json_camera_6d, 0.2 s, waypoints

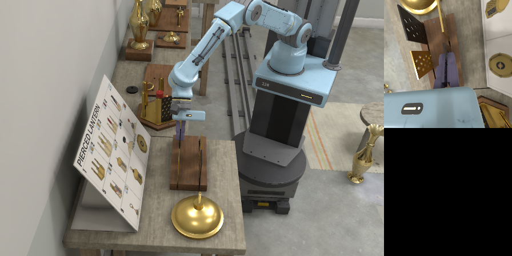R -40 27 1319, -6 100 3, -100 -6 -3, 2. Base. Camera 986, 6 -77 -63
{"arm": {"position": [-0.040, 0.027, 1.319], "rotation": [0.028, 0.027, -0.999, -0.998, -0.056, -0.029], "gripper": 0.002}, "base": [0.000, 0.000, 0.000]}

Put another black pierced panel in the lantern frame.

{"arm": {"position": [-0.038, -0.009, 1.289], "rotation": [0.000, 0.025, -1.000, -0.997, -0.078, -0.002], "gripper": 0.000}, "base": [0.000, 0.000, 0.000]}
